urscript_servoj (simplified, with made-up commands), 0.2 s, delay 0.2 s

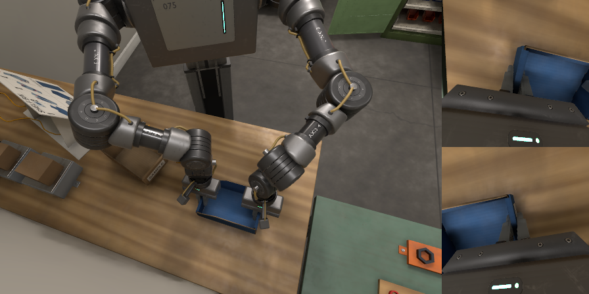R joints 88 2 -115 86 -70 -14 20, 539 -67 29, 22 -10 -97, -42 -91 0, 9. L joints 76 15 -89 73 -71 -19 -61, 618 106 42, 23 -10 -97, -42 -91 0, 10. Torso joints 810. Base. Camera 789 32 843, -48 -2 -88, 11 99 -8
right: servoj([1.5277, 0.0376, -2.0043, 1.5080, -1.2155, -0.2464, 0.3537])
right: rq_move(234)
left: servoj([1.3329, 0.2664, -1.5553, 1.2802, -1.2389, -0.3349, -1.0659])
left: rq_move(233)
set_torso([0.810])
set_base([0.000, 0.000, 0.0000])

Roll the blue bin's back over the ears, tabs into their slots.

right: servoj([1.5300, 0.0383, -2.0013, 1.5087, -1.2197, -0.2374, 0.3534])
right: rq_move(204)
left: servoj([1.3268, 0.2612, -1.5589, 1.2618, -1.2330, -0.3242, -1.0780])
left: rq_move(205)
set_torso([0.808])
set_base([0.000, 0.000, -0.0001])
